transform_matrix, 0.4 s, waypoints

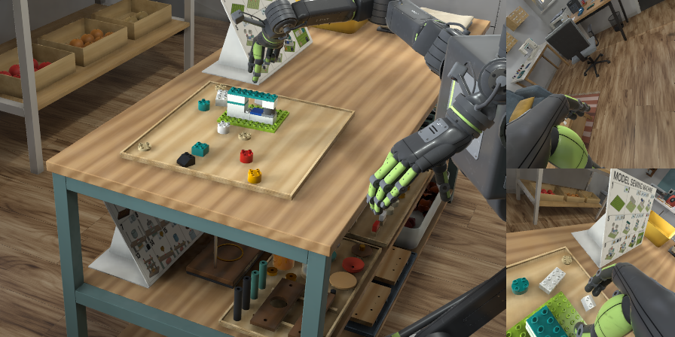R 412 -575 119, 17 -2 -99, -12 -99 0, 47, tips 15 16 124, 23 77 126, 6 79 125, -10 41 66, -21 39 60. L 357 354 293, 0 0 -100, -100 0 0, 96, tips 15 12 123, 21 -106 124, 4 -106 125, -13 -107 122, -28 -104 102. Base. Camera 817 1325 912, -19 -85 -49, -98 19 4
right matrix: 0.978 -0.124 0.168 0.412 -0.122 -0.992 -0.021 -0.575 0.169 0.000 -0.986 0.119; gripper: 0.047; thumb: 0.015 0.016 0.124; index: 0.023 0.077 0.126; middle: 0.006 0.079 0.125; ring: -0.010 0.041 0.066; little: -0.021 0.039 0.060
left matrix: 0.002 -1.000 0.000 0.357 -1.000 -0.002 -0.002 0.354 0.002 0.000 -1.000 0.293; gripper: 0.096; thumb: 0.015 0.012 0.123; index: 0.021 -0.106 0.124; middle: 0.004 -0.106 0.125; ring: -0.013 -0.107 0.122; little: -0.028 -0.104 0.102
base: 0.000 0.000 0.000

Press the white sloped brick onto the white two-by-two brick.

right matrix: 0.980 0.163 0.118 0.400 0.162 -0.987 0.014 -0.591 0.119 0.005 -0.993 0.107; gripper: 0.036; thumb: 0.016 0.027 0.123; index: 0.023 0.071 0.125; middle: 0.006 0.072 0.124; ring: -0.010 0.041 0.065; little: -0.021 0.039 0.059
